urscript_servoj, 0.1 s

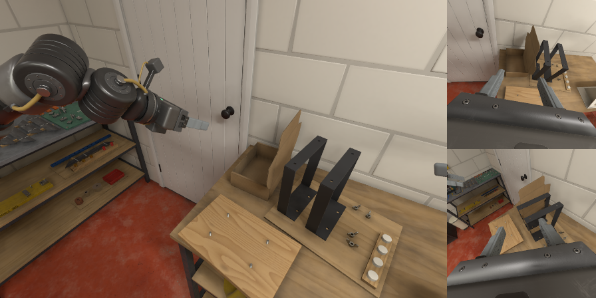R joints 126 83 -97 133 -49 6 -68, 481 -320 486, 66 56 -50, 64 -77 0, 70. L joints 91 48 -61 122 -70 -19 -55, 590 177 456, 69 -48 -55, -57 -82 1, 70. Torso joints 865. Base. Camera 136 16 725, 78 14 -60, 18 -98 0
servoj([2.2024, 1.4497, -1.6898, 2.3226, -0.8562, 0.1097, -1.1782]) # right
rq_move(92) # right
servoj([1.5834, 0.8314, -1.0652, 2.1306, -1.2149, -0.3331, -0.9627]) # left
rq_move(93) # left
set_torso([0.865])
set_base([0.000, 0.000, 0.0000])

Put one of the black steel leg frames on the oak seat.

servoj([2.2063, 1.4505, -1.6870, 2.3206, -0.8594, 0.1154, -1.1770]) # right
servoj([1.6769, 0.6693, -1.1856, 2.0704, -1.2434, -0.4176, -0.8270]) # left
set_torso([0.863])
set_base([0.000, 0.000, 0.0001])
